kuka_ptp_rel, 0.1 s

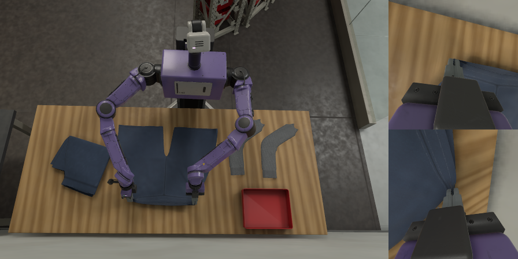R joints 95 45 69 71 -80 -59 -43, 701 -321 832, 47 1 -88, 88 1 47, 5. L joints 98 9 67 64 -90 -66 88, 706 31 867, 59 3 -81, 5 -100 0, 3. Torso joints 669. Base. Camera 788 -20 2274, -33 3 -94, -3 100 4

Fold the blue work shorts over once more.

R: PTP_REL {A1 -0.06, A2 0.05, A3 -0.05, A4 0.04, A5 -0.08, A6 0.13, A7 -0.02}
R: GRIP(4.1)
L: PTP_REL {A1 0.07, A2 0.17, A3 -0.09, A4 0.34, A5 -0.10, A6 0.03, A7 0.20}
L: GRIP(0.0)
